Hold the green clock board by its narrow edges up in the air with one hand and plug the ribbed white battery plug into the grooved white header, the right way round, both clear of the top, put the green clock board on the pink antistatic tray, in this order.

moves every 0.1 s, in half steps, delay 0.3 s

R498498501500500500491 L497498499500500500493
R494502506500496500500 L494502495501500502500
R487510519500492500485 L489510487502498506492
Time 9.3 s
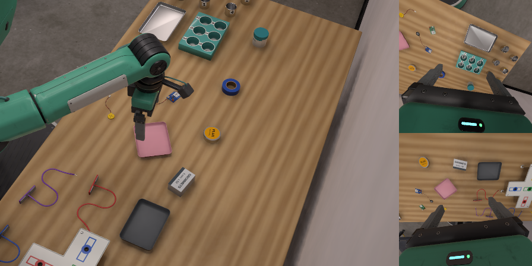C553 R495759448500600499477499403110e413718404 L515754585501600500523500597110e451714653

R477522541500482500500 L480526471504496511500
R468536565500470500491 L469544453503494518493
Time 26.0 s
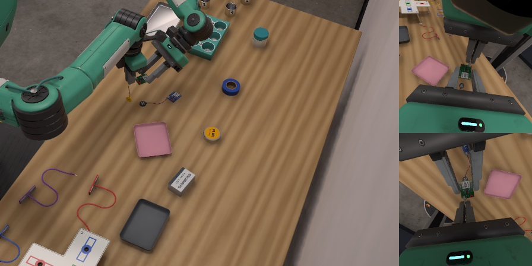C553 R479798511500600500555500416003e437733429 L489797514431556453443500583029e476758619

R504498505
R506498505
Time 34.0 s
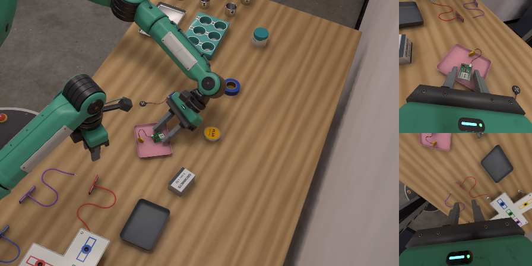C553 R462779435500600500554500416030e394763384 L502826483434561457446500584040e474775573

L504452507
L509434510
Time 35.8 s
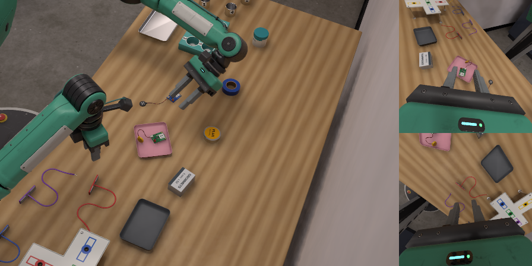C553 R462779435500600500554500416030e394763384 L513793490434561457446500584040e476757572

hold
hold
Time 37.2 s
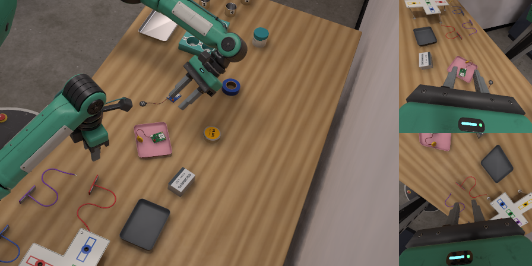C553 R462779435500600500554500416030e394763384 L512794490434561457446500584040e476757573

hold
hold
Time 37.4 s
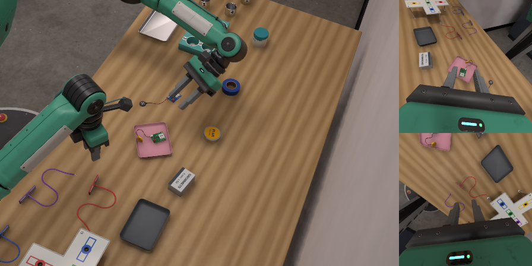C553 R462779435500600500554500416030e394763384 L512794490434561457446500584040e476757573

hold
hold
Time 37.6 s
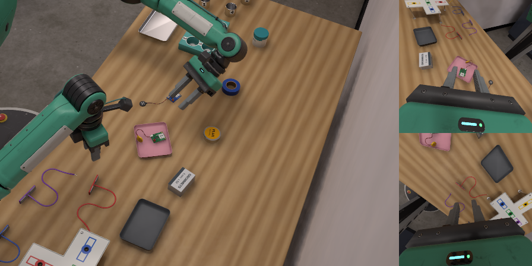C553 R462779435500600500554500416030e394763384 L512794490434561457446500584040e476757573

hold
hold
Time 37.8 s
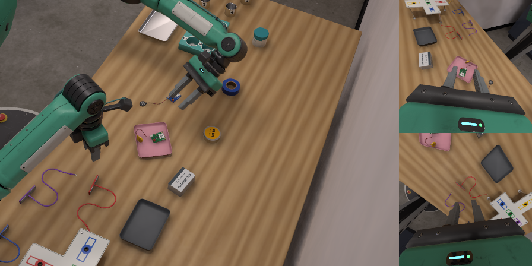C553 R462779435500600500554500416030e394763384 L512794490434561457446500584040e476757573

hold
hold
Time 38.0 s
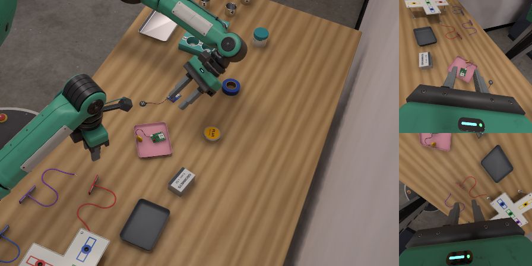C553 R462779435500600500554500416030e394763384 L512794490434561457446500584040e476757573

hold
hold
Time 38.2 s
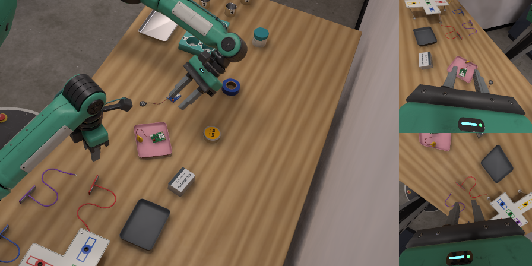C553 R462779435500600500554500416030e394763384 L512794490434561457446500584040e476757573

hold
hold
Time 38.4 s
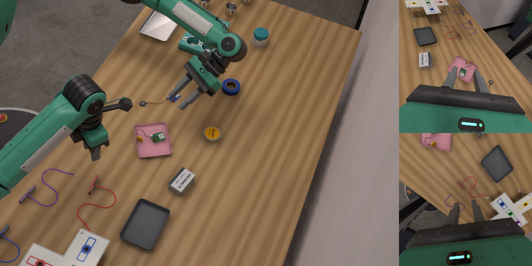C553 R462779435500600500554500416030e394763384 L512794490434561457446500584040e476757573

hold
hold
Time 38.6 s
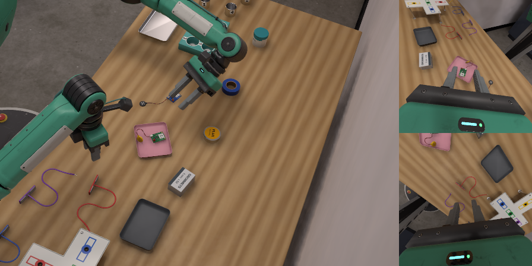C553 R462779435500600500554500416030e394763384 L512794490434561457446500584040e476757573

hold
hold
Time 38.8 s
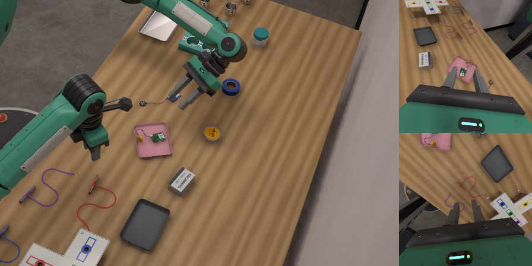C553 R462779435500600500554500416030e394763384 L512794490434561457446500584040e476757573

hold
hold
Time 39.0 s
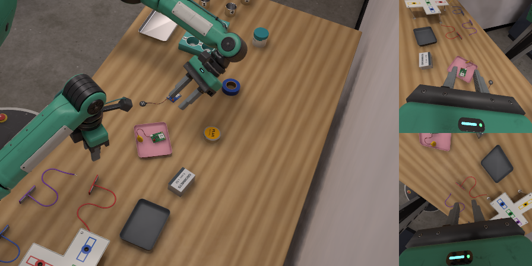C553 R462779435500600500554500416030e394763384 L512794490434561457446500584040e476757573

hold
hold
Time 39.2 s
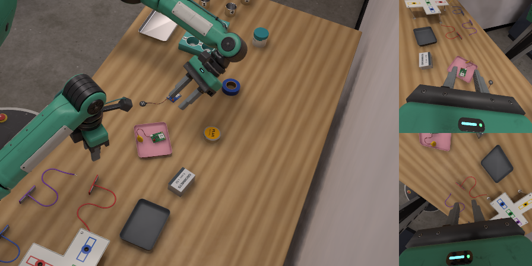C553 R462779435500600500554500416030e394763384 L512794490434561457446500584040e476757573

hold
hold
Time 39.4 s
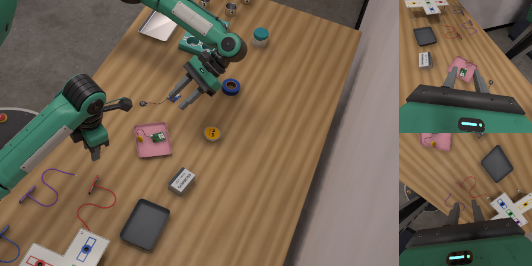C553 R462779435500600500554500416030e394763384 L512793490434561457446500584040e476757573

hold
hold
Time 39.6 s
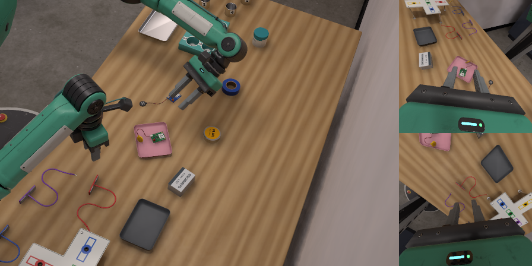C553 R462779435500600500554500416030e394763384 L512794490434561457446500584040e476757573

hold
hold
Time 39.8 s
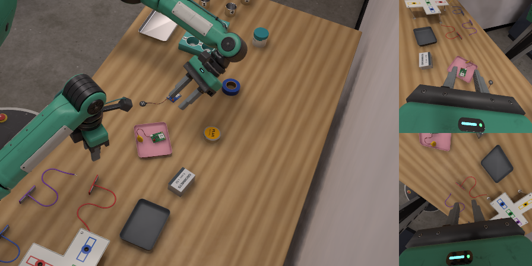C553 R462779435500600500554500416030e394763384 L512794490434561457446500584040e476757573

done
